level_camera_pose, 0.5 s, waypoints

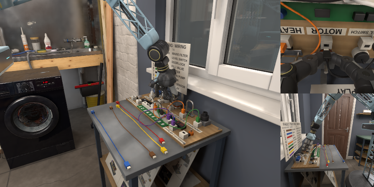R 160 365 863, 28 94 19, -47 -4 88, 9, tips 0 -18 175, 30 95 176, 0 15 177, -30 94 177. Base. Camera 447, -1 36 93, 100 2 0
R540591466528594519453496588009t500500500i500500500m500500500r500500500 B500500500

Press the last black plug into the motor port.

R540595466523595520453493588000t500519491m500469483
